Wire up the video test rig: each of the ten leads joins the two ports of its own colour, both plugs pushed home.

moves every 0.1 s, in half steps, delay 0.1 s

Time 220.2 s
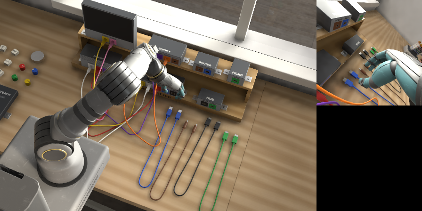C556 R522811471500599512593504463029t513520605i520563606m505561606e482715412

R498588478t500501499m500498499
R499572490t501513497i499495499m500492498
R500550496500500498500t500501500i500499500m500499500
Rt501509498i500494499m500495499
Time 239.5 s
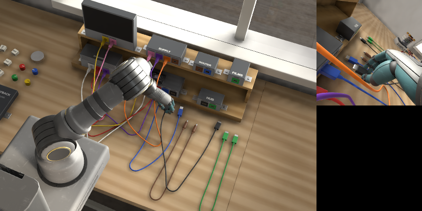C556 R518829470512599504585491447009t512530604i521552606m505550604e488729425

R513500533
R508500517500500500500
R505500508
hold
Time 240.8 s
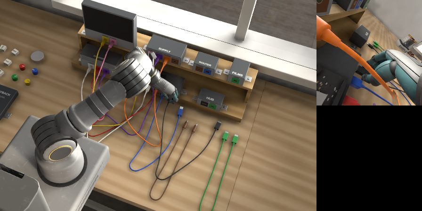C556 R521829480513599504584491447009t511530604i521552606m505550604e488735431

R499500512
R499498510
hold
hold
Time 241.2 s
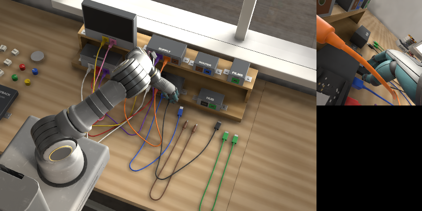C556 R521829481513599504584491447009t511531604i521553606m505551604e488735431

R499498514
R498498520
R499498526
R499498530
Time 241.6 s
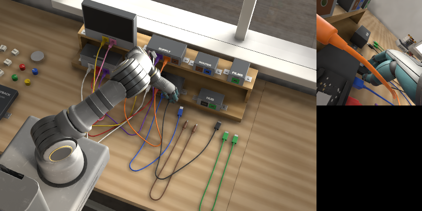C556 R521829482513599503584490446009t511531603i521554606m505551605e488736432

R501498530
R503498532
hold
hold
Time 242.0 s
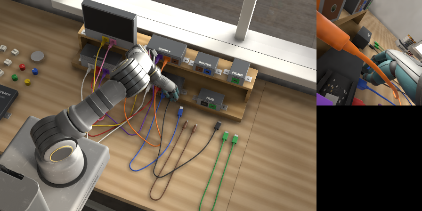C556 R521829483513599502583490446008t510533603i521555606m504553605e488737433

hold
R502498516502498500500t507529483i496477491m500483491
R501498510t511541467i494469484m500475485
R500500502t511543464i493468483m500474484
R500500498500498500500t512542465i492470484
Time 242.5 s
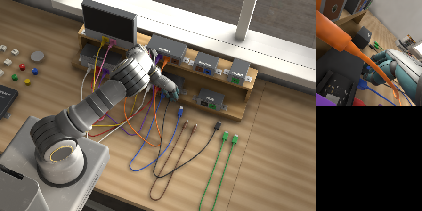C556 R522829483513599502583490446007t509534603i523554606m504552605e488737434

R502500498500500500500t509533477i494476489m500480489
Rt505510495i497490496m501493497
Rt503491501i498500499m501503500
Rt502489502i497502500m500505501
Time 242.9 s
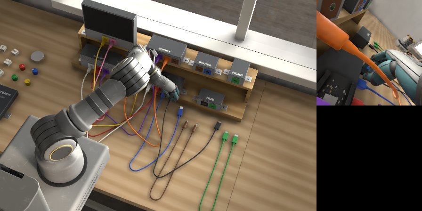C556 R522829483513599502583490445008t511532603i522554606m505552604e488736433

Rt503489502i498502500m500506501
Rt502490501
R498500500t502490501
R496498500t501490501m500499500
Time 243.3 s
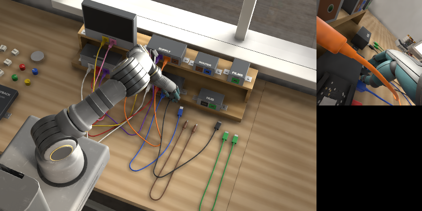C556 R522829483514599502583490445018t513526603i520556606m505558605e488736433

R491488491t501489502
R488478481
R482466464t499490502e499462466
R479460452t498492501
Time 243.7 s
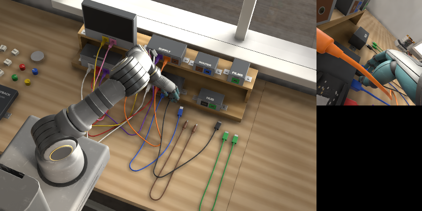C556 R520826480513599503583490446025t515518605i519556606m505556605e487732430

R478458442t498498500
R478462442t499505500
R481470448t499507499
R484478461
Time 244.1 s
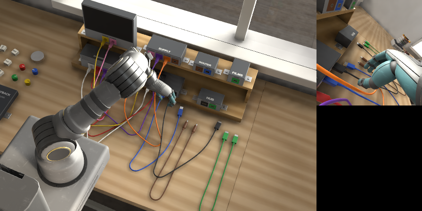C556 R517819469514599503583490446024t513519605i519556606m505556605e485723422

R492486477
R497494490
hold
hold
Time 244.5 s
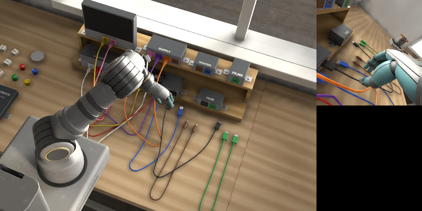C556 R515817466513599503583490446022t513522604i519556606m505556605e484720420

hold
Rt500497501i500505501m500497498
Rt500487502i499515502m499487488
Rt500476501i497526500m499482474
Rt500472498i495527497m500485465
Rt500479497i494518496m501493470
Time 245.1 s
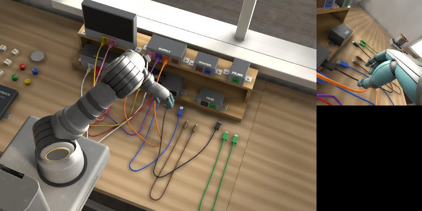C556 R515817466513599502583490446034t513511606i519571608m504544593e484720420

Rt500488497m501498485
Ri498503499m501499494
Rm500500497
Rt500503501i500497501
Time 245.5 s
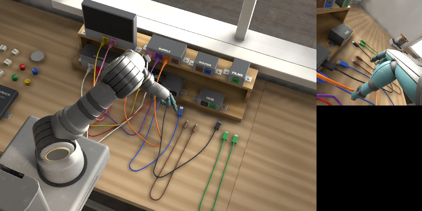C556 R515817466513599502583490446059t513490603i513589604m505536565e484720420

R512498495500496500500t500509499i500489497
R525494485500492502500t500513495i500489496e504494478
R548492473502486502500t500514489i500487489e504488461
R567494463502480502500t500512488i500489489e503484451
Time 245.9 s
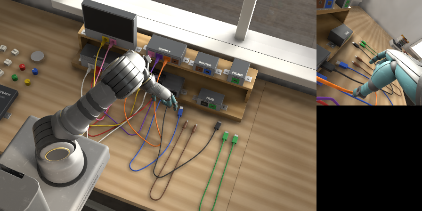C556 R517817466513599503585490447046t513498603i513578603m505537563e484720419

R576504458504474502500t501511491i501489492e507490449
R578520456504472504500t501511495i501490496
R565544463502478504500t501509498i501491499
R546564473502484504500t500505499i500495499
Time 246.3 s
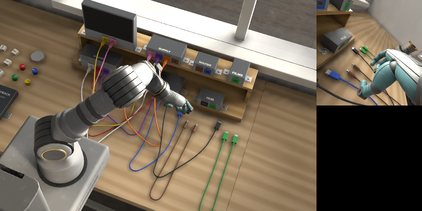C556 R530818459511599507591493460025t513513591i514565592m505537562e485718410

R525568485500490502500i500495500
R511558493i500496500
R504538498500498500500
Rt501503500
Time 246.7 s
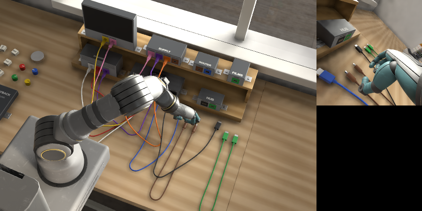C556 R536829455508599508594495467016t513518590i514558591m505537562e491724409

Rt501504500
Rt500502500i500497499
Rt500499500i500499500
Rt500501499i500498499
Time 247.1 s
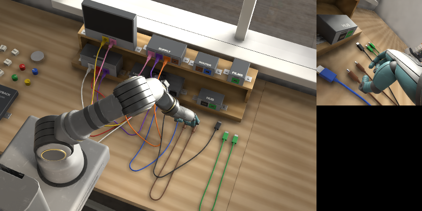C556 R536831455508599508594495467012t514521590i514555591m505537562e492726410

Rt500502500i500501500
R500500502
R501506506500504500500
R501516514500510500500
R502528518500516500500
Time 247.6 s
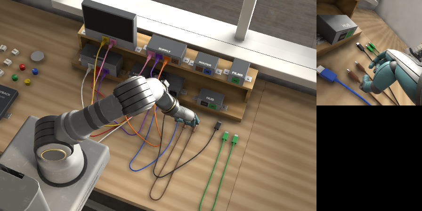C556 R536831455508599508594495467011t514523590i515556591m505537562e492726410

R504534520500516500500
R504536516500514500500
R501536510e515536511
R500530504e511528509
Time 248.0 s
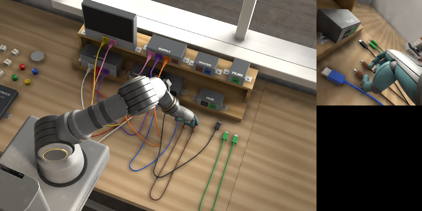C556 R536838459509599507590495457011t514523590i515556591m505537562e495734415

R500526500e508520503
R500516500
hold
hold
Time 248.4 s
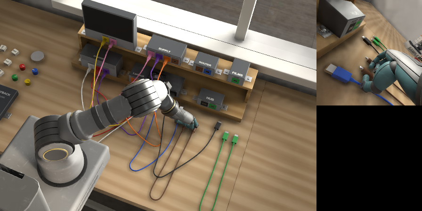C556 R536841459509599507590495457011t514523590i515556591m505537562e496736416

hold
Rt501503500i500498501
Rt500504500i500496501
hold
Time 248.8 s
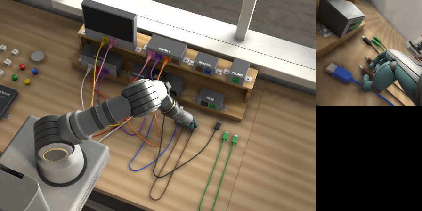C556 R536842459510599507590494457009t514524590i515554591m505537562e496736416

Rt500503500i500496501
Ri500495500
Rt500502500i500495500
R500500500t500502500i501494500
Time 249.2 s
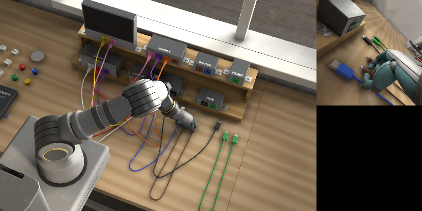C556 R536842459509599507590495457004t514527590i515550592m505537562e496737416

Rt501503498i501495497
Rt502512494i503488492m500500498
Rt502519489i504482487m500500497
Rt502519489i504482488
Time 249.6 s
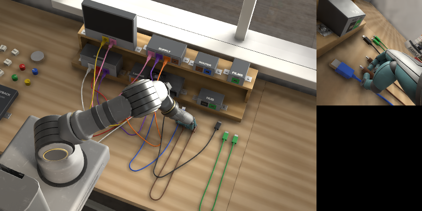C556 R536842459509599507590495457001t515528590i516547591m505537562e496737416

R500502500m500500497
R500504500i504482487
Rt502519489m500500497
hold
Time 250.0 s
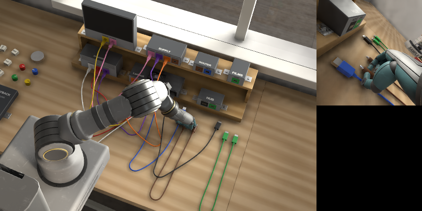C556 R536842459509599507590495457000t515529590i516546592m505537558e496737416

hold
R500500500t503519489m500500498
R500482500
R498460498500498500500
R491428495498492504500i504481486m500500498
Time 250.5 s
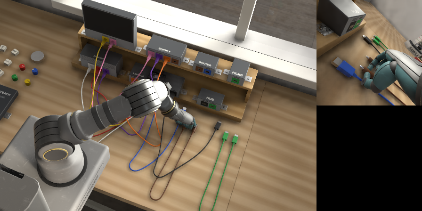C556 R536842459509599507590495457000t515529590i516546592m505537555e496736416

R479408490497486508500
R462398484495482515500e453412450
R446400481494482519500e445414449
R433404489494490521500m500501499e440424460
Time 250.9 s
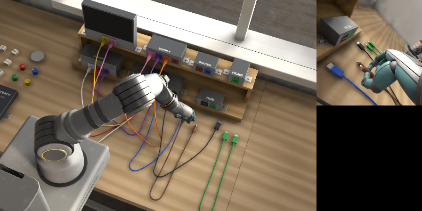C556 R531825457503600506594500465000t515529590i516546592m505537553e487720407

R424408504494500521500e441436476
R425416530498506522500
R431424555504508524500
R452440579512506523500
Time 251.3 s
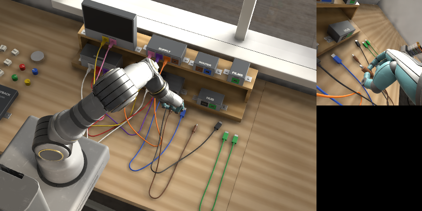C556 R520810457492600504594509466000t515529590i516546592m505538553e480711404

R475460595518506522500
R502486598522504518500e538538522
R520508595521504514500e549550527
R524522574517502510500
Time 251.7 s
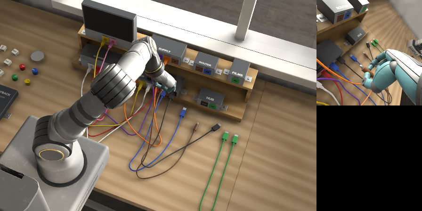C556 R513802473479597514590524464000t515529590i516546592m505538553e480712407

R519526552511502505500
R511520529
hold
hold
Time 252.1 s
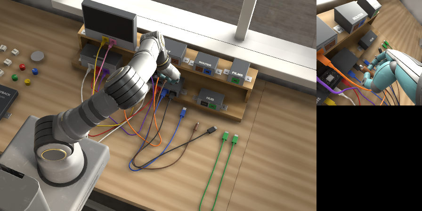C556 R517806484475595521589531465000t515529590i516546592m505538553e487720412

hold
R505506514
R511514529500498500500
R517520545498498502500
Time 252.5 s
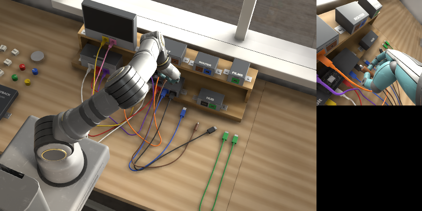C556 R517807485476595521589531465000t515529590i516546592m505538553e487720413

R519520550
R519516550498498500500
R519510546
R516504539
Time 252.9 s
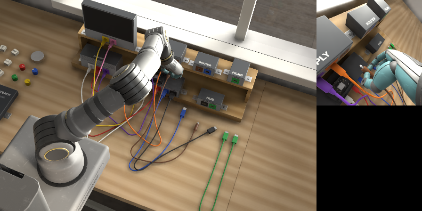C556 R520810493474595520589531466000t515529590i516546592m505538553e489727420

R511502529
R506500518
hold
hold
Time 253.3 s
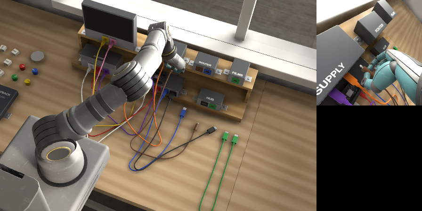C556 R522811499475595520589531466000t515529590i516546592m505538553e489731425

hold
R503498506e504510502
R505498512
R506498516
